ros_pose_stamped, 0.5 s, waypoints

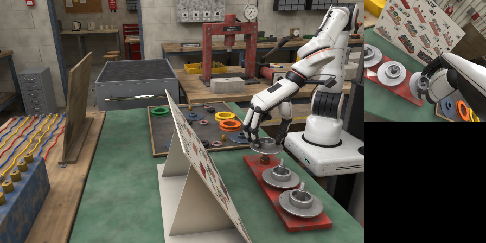R 479 320 103, -1 -1 -100, 100 -3 -1, 46, tips 22 33 176, 34 100 178, 9 101 178, -15 61 80, -31 59 72. Base. Camera 854 1090 501, -12 -92 -37, -99 14 -3
pose: {position: {x: 0.4793, y: 0.3202, z: 0.1028}, orientation: {x: 0.719, y: 0.695, z: -0.005, w: 0.001}}
gripper: {position: 0.0461}
thumb: {thumb_x: 0.0222, thumb_y: 0.0329, thumb_z: 0.1764}
index: {index_x: 0.0339, index_y: 0.0996, index_z: 0.1779}
middle: {middle_x: 0.0085, middle_y: 0.1010, middle_z: 0.1778}
ring: {ring_x: -0.0146, ring_y: 0.0611, ring_z: 0.0795}
little: {little_x: -0.0313, little_y: 0.0595, little_z: 0.0724}
base: {forward: 0.0000, left: 0.0000, turn_left: 0.000}

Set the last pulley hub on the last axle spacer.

pose: {position: {x: 0.4793, y: 0.3202, z: 0.0988}, orientation: {x: 0.717, y: 0.697, z: -0.001, w: 0.004}}
gripper: {position: 0.0315}
thumb: {thumb_x: 0.0253, thumb_y: 0.0631, thumb_z: 0.1684}
index: {index_x: 0.0320, index_y: 0.0840, index_z: 0.1740}
middle: {middle_x: 0.0080, middle_y: 0.0874, middle_z: 0.1731}
ring: {ring_x: -0.0150, ring_y: 0.0616, ring_z: 0.0791}
little: {little_x: -0.0301, little_y: 0.0585, little_z: 0.0730}
base: {forward: 0.0001, left: -0.0001, turn_left: 0.000}
